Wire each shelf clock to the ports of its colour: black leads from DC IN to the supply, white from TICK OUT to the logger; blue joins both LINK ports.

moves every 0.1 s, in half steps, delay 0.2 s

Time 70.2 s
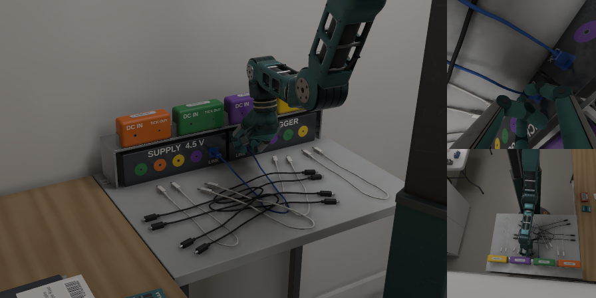C525 R514671622476589539456454577027t500529606i516509645m483510645e547602553

Rt500500499i501501505m500500505
Ri499499504m502499504
hold
Rt500500501i499500502
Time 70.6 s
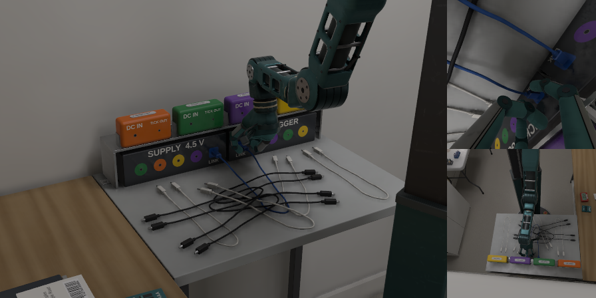C525 R514671622476589539456454577036t500529606i521512650m478512650e547602553

Rm500500501
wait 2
R507478491
R521458487502500500500
R554456500506500502500
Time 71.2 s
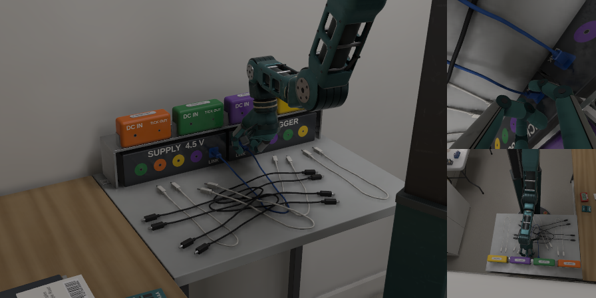C525 R514671622476589539456454577034t500529606i520512652m479512652e548602552

R586470520510502505500
R607484537513502507500
R611490543513502507500
R611494547512502505500
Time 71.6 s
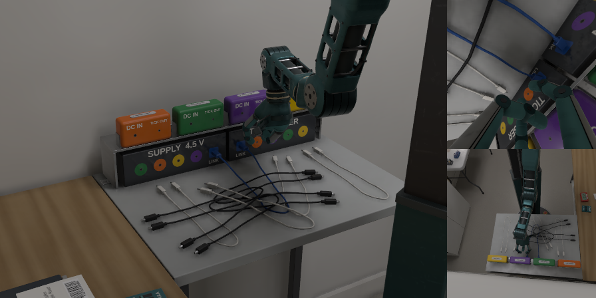C525 R527663623474586544457449575034t500529606i520512652m479512652e554604548

R609496545514502505500
R607508543512502505500
R601520539510502503500
R578526531508500501500
